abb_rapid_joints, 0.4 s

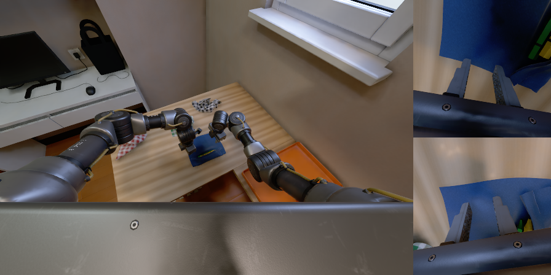R joints 33 -5 -20 59 -57 -81 135, 564 -52 32, 11 6 -99, -84 -52 -13, 33. L joints 61 12 -94 79 -75 -33 97, 486 107 32, 11 6 -99, -84 -52 -13, 34. Torso joints 859. Base. Head 0 58. Camera 119 0 760, 53 0 -85, 0 -100 0
T_ROB_R: MoveAbsJ [33.5,-5.3,-19.8,58.9,-56.9,-80.8,135.0], vmax, fine, tool0;
T_ROB_R: g_MoveTo 32.9;
T_ROB_L: MoveAbsJ [60.8,12.2,-93.7,79.4,-74.8,-33.3,96.6], vmax, fine, tool0;
T_ROB_L: g_MoveTo 34.2;
Set_torso [858.6];
Set_base [0.0,0.0,0.0];
Set_head [0.0,58.1];

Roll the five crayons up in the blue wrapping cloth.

T_ROB_R: MoveAbsJ [38.7,-5.8,-21.8,50.6,-59.5,-77.9,126.8], vmax, fine, tool0;
T_ROB_L: MoveAbsJ [63.7,12.1,-97.1,77.0,-72.3,-27.2,107.0], vmax, fine, tool0;
T_ROB_L: g_MoveTo 31.2;
Set_torso [857.6];
